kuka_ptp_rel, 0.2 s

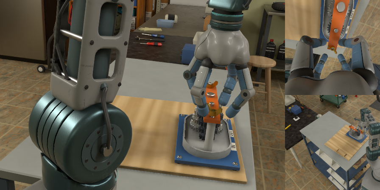R joints 31 11 1 105 0 74 85, 447 -299 148, 0 0 -100, -60 -80 0, 58, tips 0 -38 157, 37 0 156, 0 39 157, -37 0 157. Torso joints 580. Base. Camera -221 -210 436, 92 8 -39, 11 -99 5

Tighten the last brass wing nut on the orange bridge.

PTP_REL {A1 0.87, A2 0.49, A3 0.65, A4 -0.72, A5 -4.61, A6 0.31, A7 -0.18}
SET_ring({ring_x -1.0, ring_y 0.0, ring_z 0.6})
